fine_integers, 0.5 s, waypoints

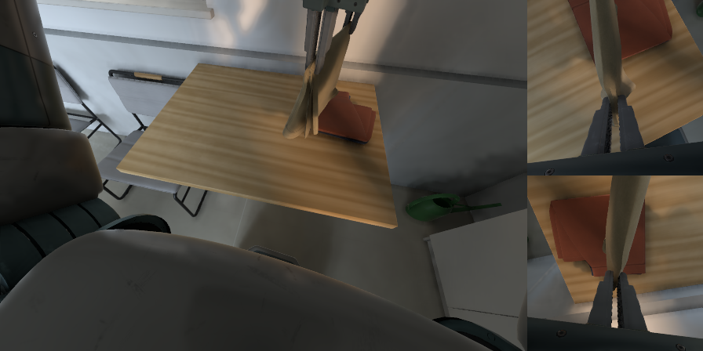R 758 -25 300, 19 -3 -98, 27 96 2, 7. L 535 36 300, 26 -6 -96, -27 -96 -1, 10. Base. Camera 121 21 501, 49 15 -86, 30 -95 0
75813,-2484,29958,3972,29181,-106,742,53528,3571,29955,30612,-4220,4138,994,0,0,0

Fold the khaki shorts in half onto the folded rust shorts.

78136,-5415,29982,6468,27969,21,677,57302,4519,30006,29988,-7032,5238,584,3,22,2
